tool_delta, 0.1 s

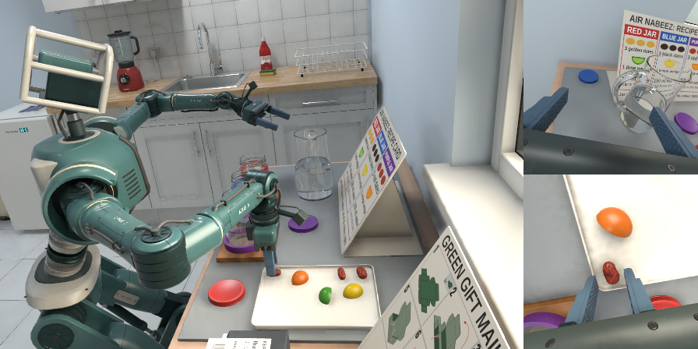R -50 593 845, 0 100 0, -12 0 -99, 36. L 12 420 1423, 86 36 -37, -39 0 -92, 110. Base. Camera 637, -5 39 92, 99 12 0

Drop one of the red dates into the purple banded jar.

R500502508500500503498 L500500500 B500500500
